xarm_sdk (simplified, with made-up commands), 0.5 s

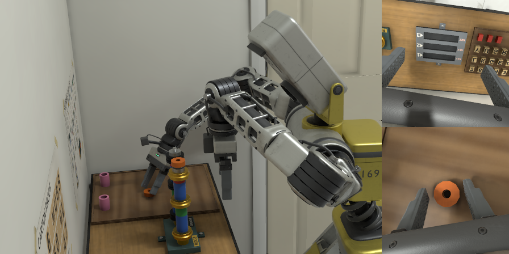R 524 -293 39, 48 28 -83, 51 -86 0, 51. L 305 245 322, 0 0 -100, 0 100 0, 110. Base. Camera 363 1465 945, 1 -93 -37, -100 1 -5
right.set_servo_cartesian([523.9, -292.5, 38.9, 179.9, -33.6, 30.8])
right.set_gripper_position(390)
left.set_servo_cartesian([305.3, 244.7, 321.8, -180.0, 0.0, -180.0])
left.set_gripper_position(850)
base.move(0.0, 0.0, 0.0)

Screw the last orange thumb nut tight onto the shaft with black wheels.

right.set_servo_cartesian([523.4, -293.1, 28.7, 179.9, -33.8, 30.7])
right.set_gripper_position(205)
left.set_servo_cartesian([305.1, 244.7, 322.0, -180.0, 0.0, -180.0])
